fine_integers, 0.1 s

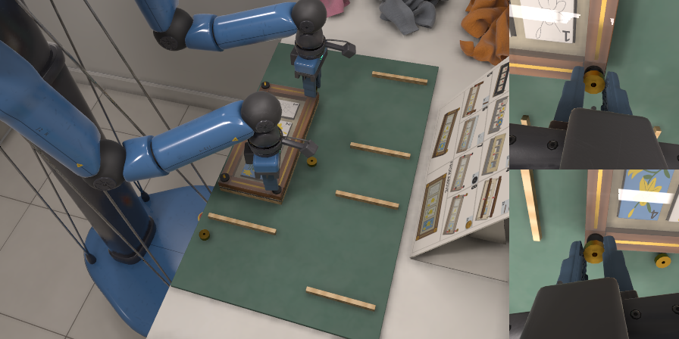R 439 -24 92, 0 -1 -100, -25 97 0, 21. L 446 273 73, 0 0 -100, 7 100 0, 23. Base. Camera 724 -620 1074, -27 51 -82, 94 32 -11
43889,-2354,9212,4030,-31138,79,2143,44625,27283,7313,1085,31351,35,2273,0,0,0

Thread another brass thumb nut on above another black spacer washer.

44567,-2216,8327,4014,-31133,83,0,44641,27280,7183,1087,31354,15,35,-7,-12,-1
